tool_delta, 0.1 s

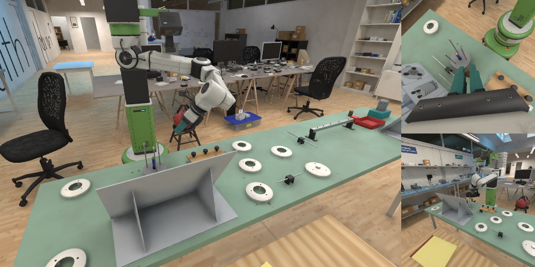R -93 384 791, -61 77 18, 28 0 96, 14. Base. Camera 616, 0 45 89, 100 0 0

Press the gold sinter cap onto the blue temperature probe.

R524472512511501487486 B500500500
